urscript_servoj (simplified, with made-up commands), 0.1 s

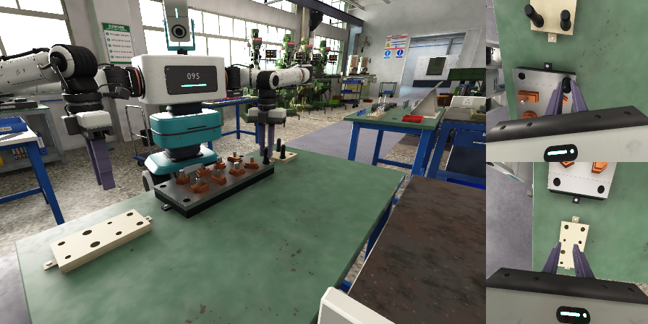R joints 95 77 -86 117 95 -97 -59, 379 -360 954, 0 0 -100, 99 17 0, 30. L joints 93 47 -94 124 -90 87 12, 364 167 902, 0 0 -100, 91 42 0, 19. Torso joints 341. Base. Camera 966 -387 1184, -75 55 -36, 60 80 -2
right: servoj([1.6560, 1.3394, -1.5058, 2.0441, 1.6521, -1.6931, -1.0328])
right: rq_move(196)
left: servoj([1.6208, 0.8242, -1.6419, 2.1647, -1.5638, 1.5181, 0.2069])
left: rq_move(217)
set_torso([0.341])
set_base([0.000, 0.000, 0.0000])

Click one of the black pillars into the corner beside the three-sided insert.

left: servoj([1.6123, 0.8244, -1.6473, 2.1641, -1.5754, 1.5112, 0.2064])
left: rq_move(255)
